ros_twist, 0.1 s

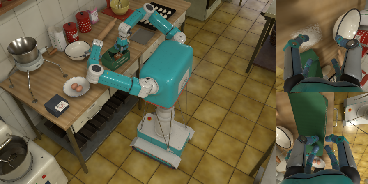R 404 -12 201, 26 -4 -96, -54 82 -18, 26, tips 0 -21 123, 20 0 122, 0 19 122, -21 0 123. L 586 109 148, 49 -19 -85, 82 44 38, 88, tips 0 51 123, 51 0 124, 0 -51 123, -51 0 123. Base. Camera -468 1211 1446, 34 -56 -76, -87 -49 -3

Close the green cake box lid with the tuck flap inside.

right_twist: {linear: {x: -0.007, y: 0.004, z: -0.006}, angular: {x: -0.02, y: -0.12, z: -0.10}}
right_gripper: {position: 0.000}
right_thumb: {thumb_x: 0.000, thumb_y: 0.036, thumb_z: -0.016}
right_index: {index_x: -0.033, index_y: 0.000, index_z: -0.030}
right_middle: {middle_x: 0.000, middle_y: -0.036, middle_z: -0.029}
right_ring: {ring_x: 0.035, ring_y: 0.000, ring_z: -0.029}
left_twist: {linear: {x: 0.158, y: -0.129, z: 0.005}, angular: {x: -0.04, y: 0.29, z: -0.21}}
left_gripper: {position: 0.090}
left_thumb: {thumb_x: 0.000, thumb_y: 0.000, thumb_z: 0.000}
left_index: {index_x: 0.000, index_y: 0.000, index_z: 0.000}
left_middle: {middle_x: 0.000, middle_y: 0.000, middle_z: 0.000}
left_ring: {ring_x: 0.000, ring_y: 0.000, ring_z: 0.000}
cmd_vel: {linear: {x: 0.000, y: 0.000}, angular: {z: 0.00}}
